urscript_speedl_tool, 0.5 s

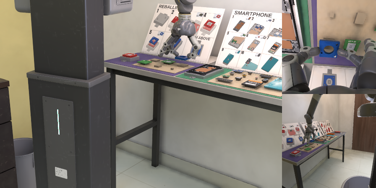R 207 386 1787, 0 100 0, -82 0 58, 47, tips 0 -37 159, 30 106 171, 0 34 161, -30 110 169. Base. Camera 438, 1 31 95, 100 -2 0

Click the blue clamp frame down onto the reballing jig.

speedl(in_tool([0.006, 0.040, -0.019, 0.00, 0.00, 0.00]), a=5)
rq_move(201)
set_thumb([0.000, 0.004, -0.003])
set_index([0.000, 0.002, -0.001])
set_middle([0.000, -0.008, -0.004])
set_ring([0.000, 0.002, -0.001])
set_base([0.000, 0.000, 0.000])
